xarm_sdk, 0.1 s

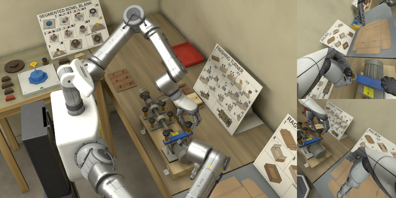R 477 -266 248, -22 12 -97, 89 43 -15, 104, tips 9 -10 133, 25 112 135, 6 113 135, -11 113 131. L 518 14 213, 0 0 -100, -78 63 0, 28, tips 15 -28 134, 26 -71 135, 7 -72 135, -11 -43 71. Base. Camera 127 -1173 1492, 14 73 -66, 96 -26 -9
right.set_servo_cartesian([477.0, -266.2, 247.6, -171.3, -11.6, 114.3])
right.set_gripper_position(850)
right.move_thumb(8.8, -10.0, 133.1)
right.move_index(24.9, 112.3, 134.9)
right.move_middle(6.5, 112.7, 135.3)
right.move_ring(-11.4, 113.1, 131.3)
left.set_servo_cartesian([517.9, 14.0, 212.7, -179.9, 0.2, -128.9])
left.set_gripper_position(228)
left.move_thumb(14.8, -27.7, 134.3)
left.move_index(25.7, -71.2, 135.4)
left.move_middle(7.1, -72.2, 135.1)
left.move_ring(-10.6, -43.4, 70.9)
base.move(0.0, 0.0, 0.0)

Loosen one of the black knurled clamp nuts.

right.set_servo_cartesian([477.2, -265.4, 247.7, -171.2, -11.5, 114.3])
right.move_thumb(8.8, -9.9, 133.1)
right.move_index(24.9, 112.2, 134.9)
right.move_middle(6.5, 112.7, 135.4)
right.move_ring(-11.4, 113.0, 131.4)
left.set_servo_cartesian([518.5, 15.0, 213.0, -180.3, -0.2, -124.4])
left.set_gripper_position(188)
left.move_thumb(14.8, -26.7, 134.3)
left.move_index(25.7, -66.2, 135.4)
left.move_middle(7.1, -67.2, 135.1)
left.move_ring(-10.6, -44.0, 70.8)
base.move(-0.1, 0.0, 0.0)
